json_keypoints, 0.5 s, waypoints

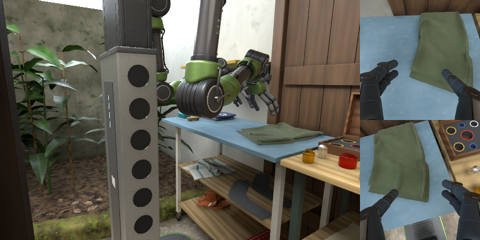R 448 -99 952, 52 -10 -85, -18 -98 0, 89, tips 0 -54 145, 12 52 147, -12 52 147. L 528 95 952, 53 -8 -84, -17 -99 -1, 89, tips 0 54 146, 12 -52 147, -12 -53 147. Base. Camera -326 -722 1073, 49 86 -18, 87 -50 0
{"right": {"points": [385.2, -87.8, 1053.8, 457.8, -45.7, 952.2, 438.2, -152.8, 952.1], "thumb": [0.0, -53.6, 145.4], "index": [11.5, 52.4, 146.9], "middle": [-11.5, 52.4, 146.8]}, "left": {"points": [464.1, 104.9, 1053.4, 518.6, 40.9, 951.8, 536.9, 148.7, 952.6], "thumb": [0.0, 53.9, 145.7], "index": [11.5, -52.5, 146.7], "middle": [-11.5, -52.5, 146.8]}, "base": [0.0, 0.0, 0.000]}

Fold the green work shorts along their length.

{"right": {"points": [397.4, -87.3, 1041.9, 463.1, -55.7, 937.1, 445.8, -141.4, 936.8], "thumb": [0.0, -41.3, 145.4], "index": [11.5, 41.2, 146.9], "middle": [-11.5, 41.3, 146.8]}, "left": {"points": [478.5, 101.8, 1041.5, 527.7, 47.8, 936.5, 544.6, 134.5, 937.0], "thumb": [0.0, 42.7, 145.7], "index": [11.5, -40.5, 146.8], "middle": [-11.5, -41.4, 146.8]}, "base": [0.0, 0.2, 0.000]}
